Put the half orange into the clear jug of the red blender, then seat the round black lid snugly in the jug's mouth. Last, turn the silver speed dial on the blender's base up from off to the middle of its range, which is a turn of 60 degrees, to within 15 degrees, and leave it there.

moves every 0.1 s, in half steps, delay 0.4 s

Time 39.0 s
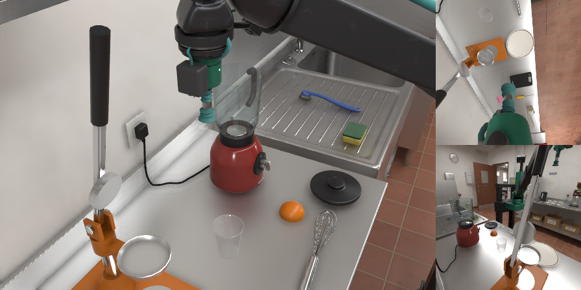C535 R499574370499600500587501451040e521537376

hold
R507510509
R517526523501496503500
R530544539502494505500
R540558553502492505500
R544564559504490506500
R547568563504490506500
R549570563504490508500
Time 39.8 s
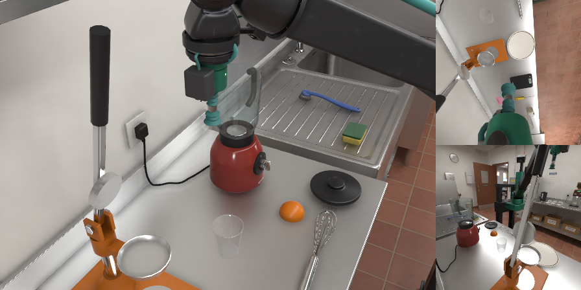C535 R502580375497600501588503453040e526542380

R550572566504490508500
R548572565504490506500
R546570564504492506500
R548572565504492508500
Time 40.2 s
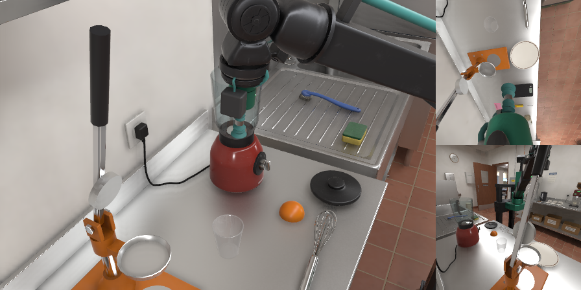C535 R511593386493600502591507459040e535553388

R549570563504490506500
R548570565504490506500
R547570563504490508500
R547570563504490508500
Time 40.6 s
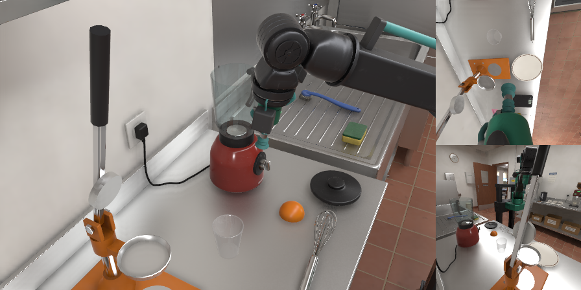C535 R523611402487599505593514466040e553572403

R549568563504490506500
R546568564502492505500
R546570564504492506500
R548572565504490506500
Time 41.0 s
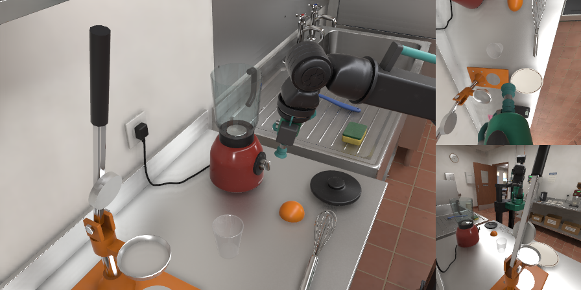C535 R532624415482598506594519473040e563583412

R549570563504490508500
R547570563504490508500
R548572565504490506500
R547570563504492506500
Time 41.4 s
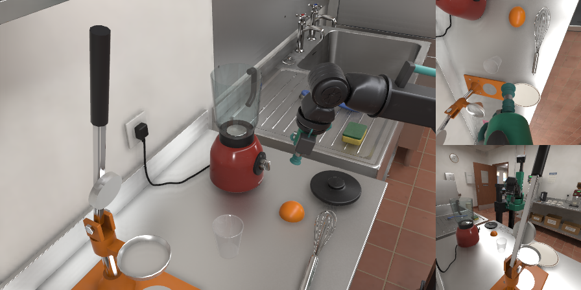C535 R543640429477597507595524480040e576597424

R549572563504492508500
R541574560504490508500
R534584558504490506500
R518588543504490506500
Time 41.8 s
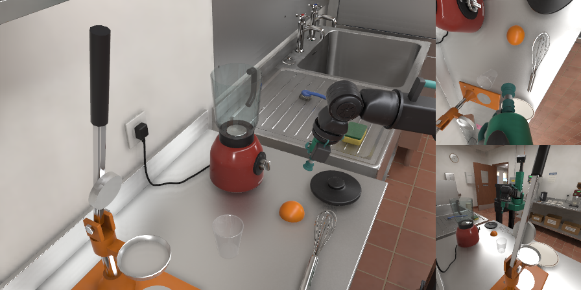C535 R553656443472596507595529488040e590612436

R503592531504490506500
R494576517504492506500
R490556509502494505500
R492532504
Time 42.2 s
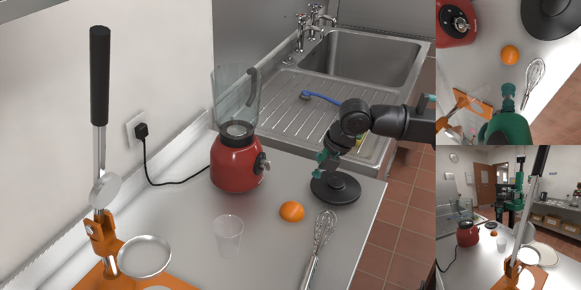C535 R562673456466594507594534496040e602627447

hold
hold
hold
hold
